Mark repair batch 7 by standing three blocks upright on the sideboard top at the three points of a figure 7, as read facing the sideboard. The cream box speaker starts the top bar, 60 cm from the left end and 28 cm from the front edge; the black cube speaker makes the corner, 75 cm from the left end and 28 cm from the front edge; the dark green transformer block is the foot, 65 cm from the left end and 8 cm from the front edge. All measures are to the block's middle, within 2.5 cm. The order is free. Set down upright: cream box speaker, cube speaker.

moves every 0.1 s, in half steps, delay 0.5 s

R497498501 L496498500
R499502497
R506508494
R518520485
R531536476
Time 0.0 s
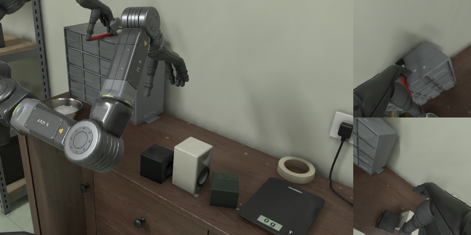C527 R494595484500600500561500579096t515488623i521606624m504606625r487607622l472604602e461602413 L438584569500600500439500421096t515512623i521394624m504394625r487393622l472396602e354558583

R542550469e480526475
R550558464e479532477 Le504500497
R553562461
R553560461
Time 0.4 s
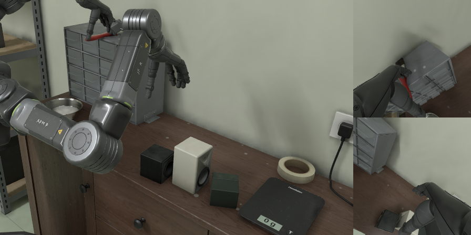C527 R496598482500600500561500579096t515488623i521606624m504606625r487607622l472604602e460603412 L438584569500600500439500421096t515512623i521394624m504394625r487393622l472396602e354558583

R551562462
R545552468 L497498501
R533540477e493516496
R520526484
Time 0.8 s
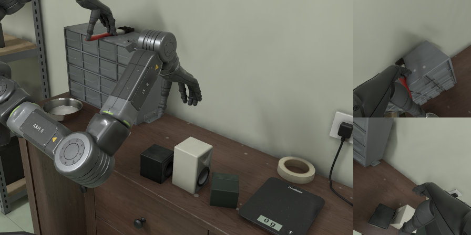C527 R507609475500600500561500579096t515488623i521606624m504606625r487607622l472604602e456608407 L438583569500600500439500421096t515512623i521394624m504394625r487393622l472396602e354558583

R509510491
hold
hold
hold
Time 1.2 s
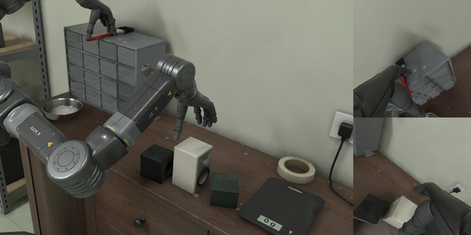C527 R517622468499600500561500579096t515488623i521606624m504606625r487607622l472604602e453611405 L438584569500600500439500421096t515512623i521394624m504394625r487393622l472396602e354558583

hold
hold
R496494500
hold
hold
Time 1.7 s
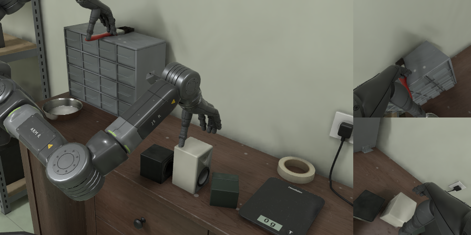C527 R519623467500600500561500579096t515488623i521606624m504606625r487607622l472604602e453612405 L438584569500600500439500421096t515512623i521394624m504394625r487393622l472396602e354558583

hold
R495516502
R495538502
R494550499
R496548498
R498536499
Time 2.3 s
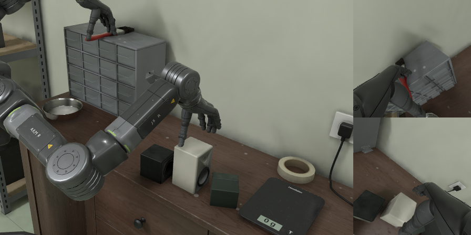C527 R518623467500600500561500579096t515488623i521606624m504606625r487607622l472604602e453612405 L438584569500600500439500421096t515512623i521394624m504394625r487393622l472396602e354558583

R497524501
R497510501
hold
hold
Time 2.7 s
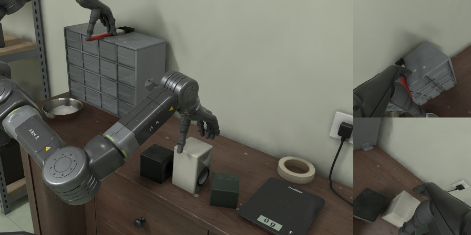C527 R518632467500600500561500579096t515488623i521606624m504606625r487607622l472604602e450615403 L438584569500600500439500421096t515512623i521394624m504394625r487393622l472396602e354558583

hold
Rt500505501i500495501m500495500r500495500l500497502
hold
Ri500495501m500495500r500495500l500497502
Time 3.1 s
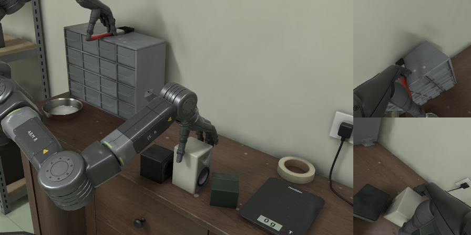C527 R518636468500600500561500579096t515488623i521606624m504606625r487607622l472604602e449616402 L438584569500600500439500421096t515512623i521394624m504394625r487393622l472396602e354558583

Rt500506500i500499500m500495500r500495500l500496502
Rt500506500m500495500r500495500
Rt500506500m500495500r500495500l500497501
Rt500506500m500495500r500495500
Rt500506500m500499500r500495500
Rt500506500m500501500r500495500l500496502
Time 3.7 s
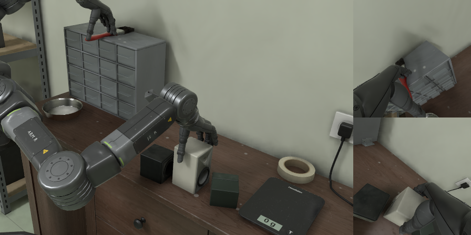C527 R518636468500600500561500579093t515493624i521601625m504601625r488601622l472601604e449616402 L438584569500600500439500421096t515512623i521394624m504394625r487393622l472396602e354558583

Rt500502500i500498500m500499500r500499500
Rt500520500i500489502m500494500r500497500
Rt502538495i499479502m500488499r500495500
Rt503551488i499474501m500485499r501492500
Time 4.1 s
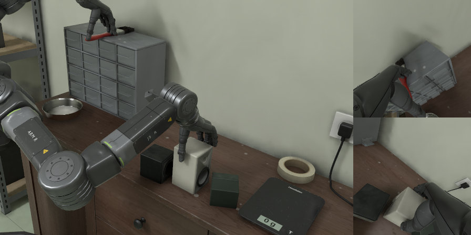C527 R518636467500600500561500579081t515502624i521601625m504595625r488594622l472597606e449616402 L438584569500600500439500421096t515512623i521394624m504394625r487393622l472396602e354558583

Rt503549488i499476501
R496492500t503550487i500475500m501483499r501491501l501496501
R496484500
R504470509t502550487l501497501
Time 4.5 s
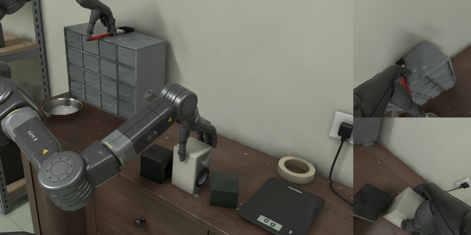C527 R518636467500600500561500579075t516505624i521596626m504595625r487594621l472594607e449616402 L438584569500600500439500421096t515512623i521394624m504394625r487393622l472396602e354558583

R516454525t500550486r501493500l500499501
R530448549
R546458571
R556474585
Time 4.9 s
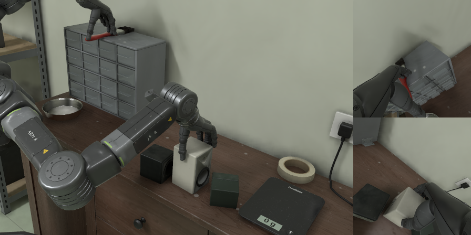C527 R518636467500600500561501579074t517506625i521595626m504594625r487593622l472593608e449616402 L438584569500600500439500421096t515512623i521394624m504394625r487393622l472396602e354558583

R557486591t499550487l501497501
R550492596
R537494598
R515494602
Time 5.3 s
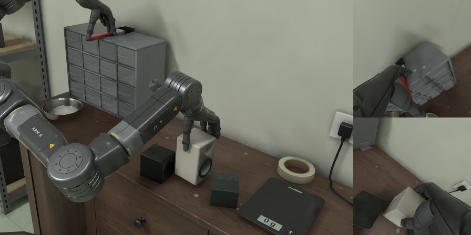C527 R523628474500600500561500579074t518506625i521595626m504594625r487593622l472593608e458608409 L438584569500600500439500421096t515512623i521394624m504394625r487393622l472396602e354558583

R485494601
R455494594
R431494583
R417496571
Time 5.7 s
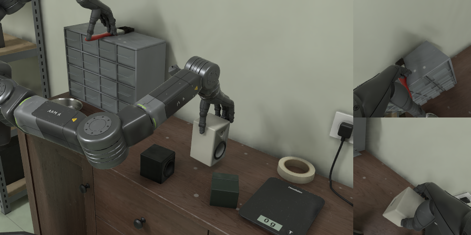C527 R535626497499600500561501579074t517506625i521595626m504594625r487593622l472593608e468596424 L438584569500600500439500421096t515512623i521394624m504394625r487393622l472396602e354558583

R410500567e505498512
R414510560
R424520552t498550487l501498501
R443526537
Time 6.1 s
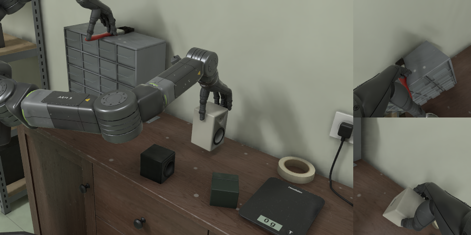C527 R528626516500600500561500579074t517506625i521595626m504594625r487593622l472593608e471591433 L438584569500600500439500421096t515512623i521394624m504394625r487393622l472396602e354558583

R465530522
R483530511e501500503
R492522502l501496501e500500500
R497508501e500498500
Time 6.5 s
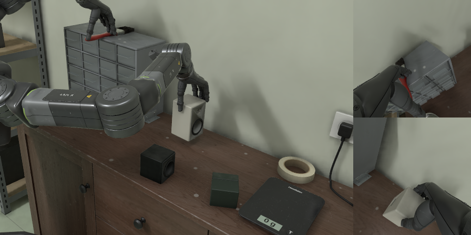C527 R511629529500600500561500579074t517506625i521595626m504594625r487593622l472593608e472590435 L438584569500600500439500421096t515512623i521394624m504394625r487393622l472396602e354558583

hold
hold
hold
hold
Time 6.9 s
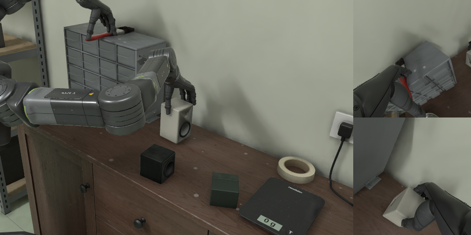C527 R506636532500600500561500579074t516506625i521595626m504594625r487593622l472593608e473590436 L438584569500600500439500421096t515512623i521394624m504394625r487393622l472396602e354558583

R496500498t498527497i500488501m500492500r500496500l500499501
R496498498t499500500i500499500m500499500r500500501l500501500
Rt500499500i500501500m500501500r500501500
R498496499t500499500i500502500m500502500r500502500l500502499
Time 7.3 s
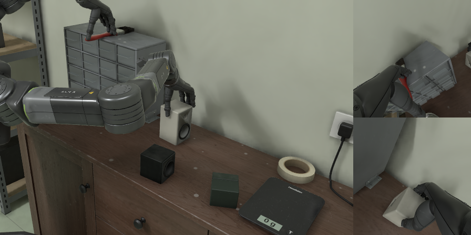C527 R507636532500600500561500579074t516505625i521594626m504594625r487593622l472593608e473590437 L438584569500600500439500421096t515512623i521394624m504394625r487393622l472396602e354558583

R498490499t501500500i500503500m500503500r500503500l500502499
R498480499t500499500i500503500m500503500r500503500l500503499
R496458498t500493499i500507499m500508500r500508500l499508496
R494440490500498500500t499486499i500507499m500509500r500509500l499509496
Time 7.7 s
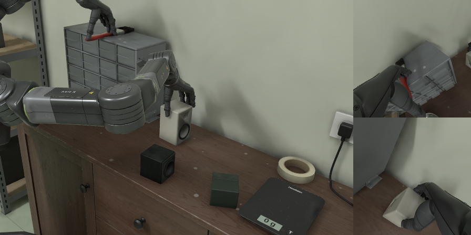C527 R506636532500600500561500579078t516502624i521595626m504594625r487594622l472594608e473590437 L438584569500600500439500421096t515512623i521394624m504394625r487393622l472396602e354558583

R485442460t499486498r500508500l499508496
R479456427500496500500t499492499
R474474406500496500500i500501500m500501500l500502499
R473486403500496500500t500501500
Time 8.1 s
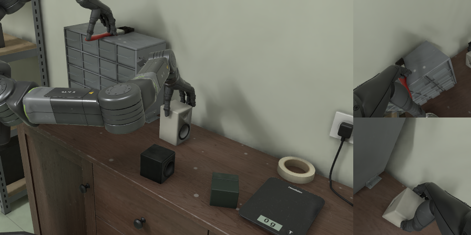C527 R507632532500600500561500579085t516500624i521600625m504599625r487598622l473597606e472589436 L438584569500600500439500421096t515512623i521394624m504394625r487393622l472396602e354558583

R473494403500494500500
R473496403498494499500
R473500403497494501500 L497498501
R472506402499494502500
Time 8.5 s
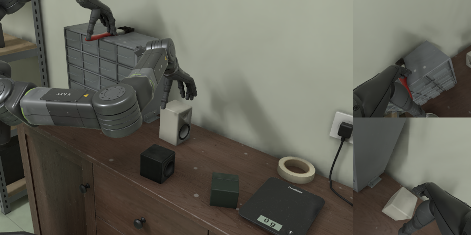C527 R503623519500600500559500580096t515486622i521605624m504606625r487606622l472604602e468593426 L438584569500600500439500421096t515512623i521394624m504394625r487393622l472396602e354558583

R473516403499494502500e448572453
R475526409
R479538427498496499500
R483544447
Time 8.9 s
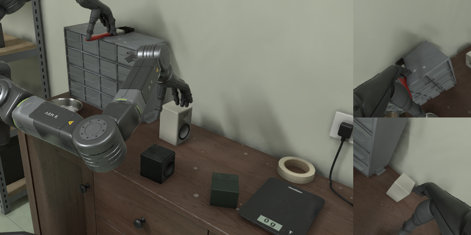C527 R499622501501600500557499582096t515488623i521605625m504606625r487606622l472604602e460607412 L438584569500600500439500421096t515512623i521394624m504394625r487393622l472396602e354558583

R490540469
R495528488499498502500
R498512499
hold
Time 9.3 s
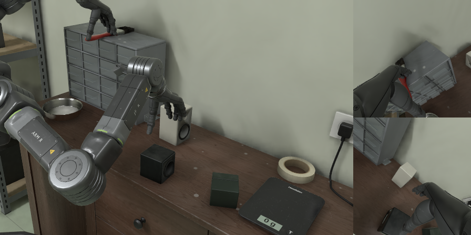C527 R494627482500600500554500584096t515488623i521605625m504606625r487606622l472604602e449622404 L438584569500600500439500421096t515512623i521394624m504394625r487393622l472396602e354558583

R497498501
hold
R497502501
R497520501
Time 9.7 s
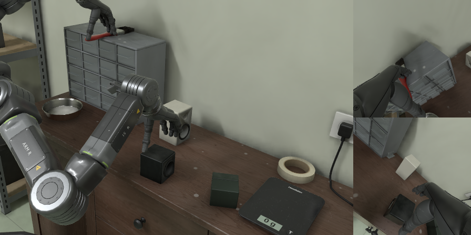C527 R493635476500600500552500585096t515488623i521605625m504606625r487606622l472604602e444627401 L438584569500600500439500421096t515512623i521394624m504394625r487393622l472396602e354558583

R498540499
R498550499
R497548501
R497538501e483508493
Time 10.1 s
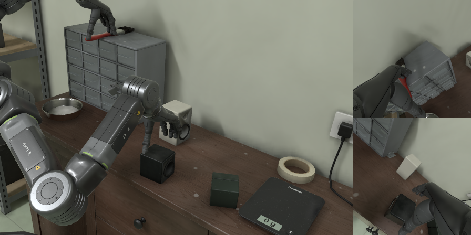C527 R493635476500600500552500585096t515488623i521605625m504606625r487606622l472604602e444627401 L438584569500600500439500421096t515512623i521394624m504394625r487393622l472396602e354558583

R497524501e488502493
R497512501
hold
R498498499
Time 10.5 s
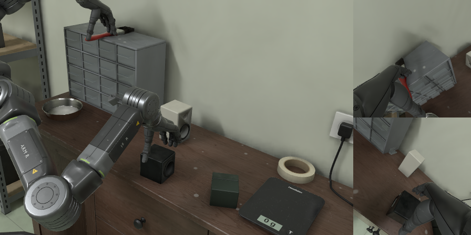C527 R493645476500600500552500585096t515488623i521605625m504606625r487606622l472604602e440631400 L438584569500600500439500421096t515512623i521394624m504394625r487393622l472396602e354558583

hold
hold
hold
Rt500508502i500495501m500495500r500495500l500497502
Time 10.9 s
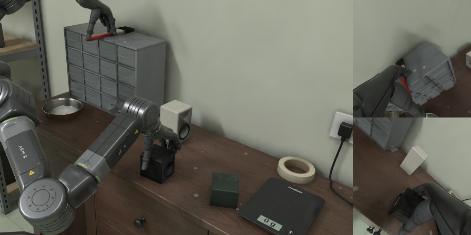C527 R493649476500600500552500585096t515488623i521605625m504606625r487606622l472604602e438631399 L438584569500600500439500421096t515512623i521394624m504394625r487393622l472396602e354558583

Ri500495501
Ri500501500l500497502
Rt500500501m500495500r500496500l500496502
Rt500499501
Rt500498500m500495500r500496500l500497501
Rm500495500r500496500l500499501
Rm500495500r500496500
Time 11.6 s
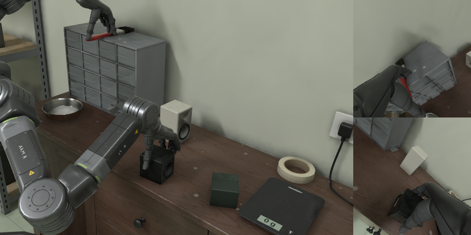C527 R493649476500600500552500585092t515493624i521599626m504601625r487602622l472602604e438631399 L438584569500600500439500421096t515512623i521394624m504394625r487393622l472396602e354558583

Rm500495500r500496500l500496502
Rm500495500r500496500l500499500
Rm500495500r500496500l500498501
Rt500509502i500497501m500498500r500500499l500499501
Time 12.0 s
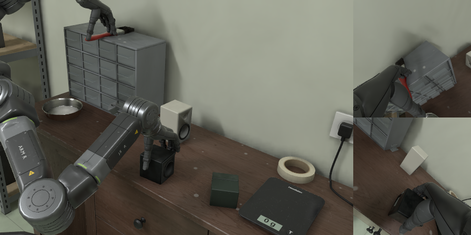C527 R493649476500600500552500585091t515492624i521603625m504595625r487596622l472598606e438631399 L438584569500600500439500421096t515512623i521394624m504394625r487393622l472396602e354558583

Rt501529503i499487503m500494499r500501500
Rt502547500i499477504m500490499
Rt502547495i499476502m500486498
Rt501541494i499476502m500482497r500498500l500499501
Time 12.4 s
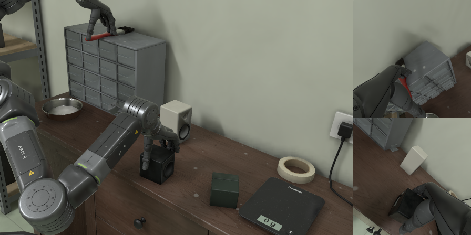C527 R493649476500600500552500585089t515492624i521603625m504590625r487592622l472596606e438631399 L438584569500600500439500421096t515512623i521394624m504394625r487393622l472396602e354558583

R499494502t501539494m500481497
R499484502i500479501
R506470506500502500500t502540494l500499501
R519458515i500481501l500501500
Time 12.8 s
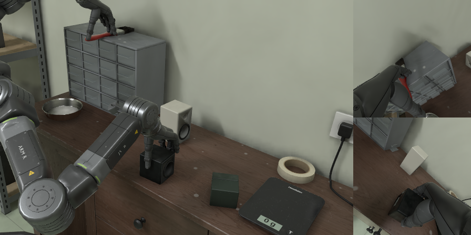C527 R493649476500600500552500585071t516507627i521596627m504591625r487593622l472594607e438631399 L438584569500600500439500421096t515512623i521394624m504394625r487393622l472396602e354558583

R537456532501502498500
R557464545498504499500
R572474556498506499500t501541494i500483501l500498501
R576482560501506498500
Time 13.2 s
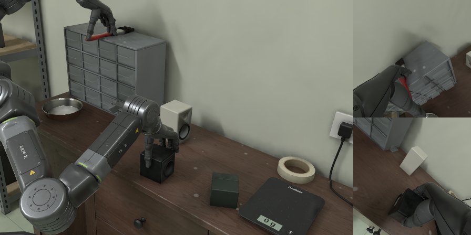C527 R494646477500600500553500585069t515507627i520591628m504590625r487591622l473592608e440630399 L438584569500600500439500421096t515512623i521394624m504394625r487393622l472396602e354558583

R576490560501506498500l499500500
R577494559501506498500
R576498558501506498500
R576504558
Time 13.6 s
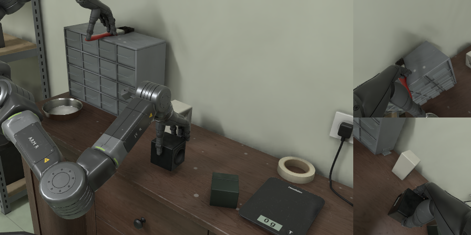C527 R505640485500600499555501584069t516507627i520591627m504590625r487591622l473592608e452619406 L438584569500600500439500421096t515512623i521394624m504394625r487393622l472396602e354558583

R572512556501504498500
R563522548501504498500e533456564
R545528534501504498500t500540494l501500500
R526532519
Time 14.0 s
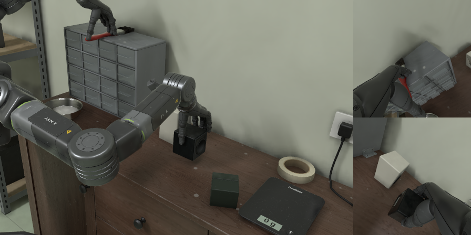C527 R521639498499600500558501581069t515507627i520592627m504590625r487591622l472592608e463604416 L438584569500600500439500421096t515512623i521394624m504394625r487393622l472396602e354558583

R510526508
R500520500r500493500l500498501
R497508501
hold
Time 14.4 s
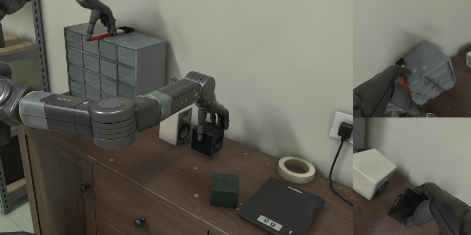C527 R536645509499600500561501580069t515507627i520591627m504590625r487592622l472593608e470593429 L438584569500600500439500421096t515512623i521394624m504394625r487393622l472396602e354558583

R496498500t501541494r500499500l500499500
hold
Rr500498500l500501500
Rt500521499i500492501m501491499r500499500l500499501
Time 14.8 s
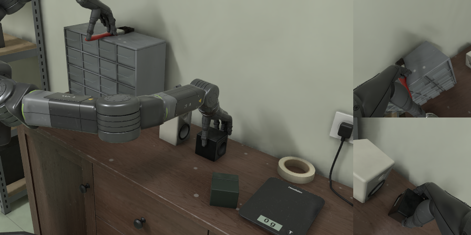C527 R537649509500600500561500580069t515507626i520591628m504590625r487590622l472592608e471593431 L438583569500600500439500421096t515512623i521394624m504394625r487393622l472396602e354558583

Rt500499500i500499500m500499500
R498496499i500501500m500501500r500501500l501500500
R498496499t500500501i500502500m500502500r500502500l500502499
R498492499t499500501i500502500m500503500r500503500l500504499
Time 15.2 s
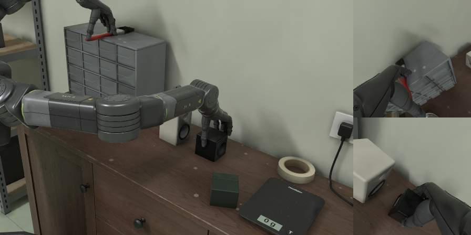C527 R536649509500600500561500580069t515507626i520591628m504590625r487591622l472592608e471593431 L438584569500600500439500421096t515512623i521394624m504394625r487393622l472396602e354558583

R496484500t500500501i500502500m500503500r500503500l500504499
R496466498t500494499i500505499m500511500r500510500l500506497
R497442494500498500500t500488497i500508498m500513500r500513500l500509495
R500436468500492500500i500508497m500511500l500508496
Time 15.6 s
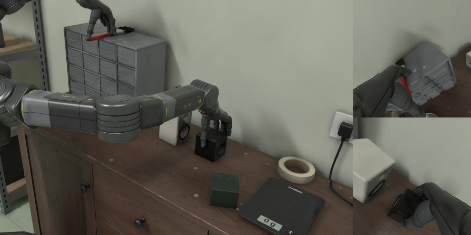C527 R537649509500600500561500580077t515501626i521595627m504592625r487592622l473592608e471593431 L438584569500600500439500421096t515512623i521394624m504394625r487393622l472396602e354558583

R502448430500484500500
R505468400500478500500l499506497
R505484387500472500500t501498500
R505494387500468500500
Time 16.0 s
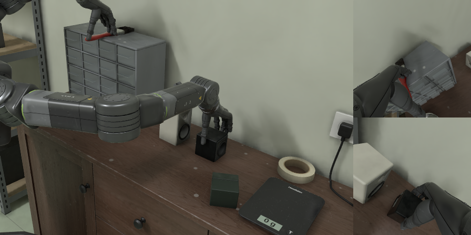C527 R537643509500600500560500580090t515496625i521600626m504601625r487602622l473596607e471592431 L438584569500600500439500421096t515512623i521394624m504394625r487393622l472396602e354558583

R505496387500466500500
R506496389498466499500
R504500388498468499500
R505504395500472500500
